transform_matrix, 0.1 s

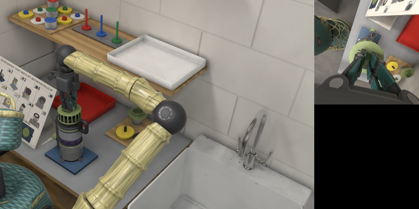R 538 41 293, 0 -1 -100, 99 -13 0, 13. Base. Camera -576 -673 1261, 78 23 -58, 35 -93 10
matrix: 0.128 0.992 0.001 0.538 0.992 -0.128 -0.011 0.041 -0.010 0.002 -1.000 0.293; gripper: 0.013
base: 0.000 0.000 0.000

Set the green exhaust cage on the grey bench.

matrix: 0.128 0.992 0.001 0.537 0.992 -0.128 -0.012 0.041 -0.011 0.003 -1.000 0.324; gripper: 0.006
